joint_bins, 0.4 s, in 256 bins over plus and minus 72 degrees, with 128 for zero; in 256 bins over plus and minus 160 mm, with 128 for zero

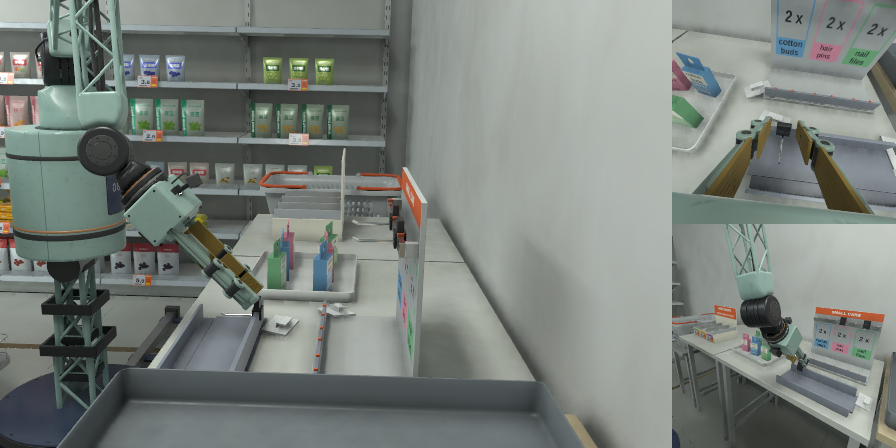R joints 63 60 109 106 41 16, 598 -636 84, 70 1 -71, 0 -100 -1, 50. Torso joints 222. Base. Camera 780 -1722 458, -2 97 -22, 100 2 2

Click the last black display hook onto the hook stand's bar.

127 129 127 129 128 128 72 128 128 128 128
